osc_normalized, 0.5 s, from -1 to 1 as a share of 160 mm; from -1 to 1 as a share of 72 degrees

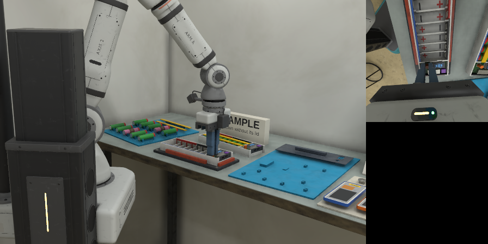R 188 -349 863, 1 0 -100, 81 -59 1, 8. Camera -1035 -352 1257, 97 7 -25, 8 -100 1

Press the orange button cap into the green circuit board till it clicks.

[0.000, 0.000, 0.006, 0.000, 0.000, 0.000, 0.58]
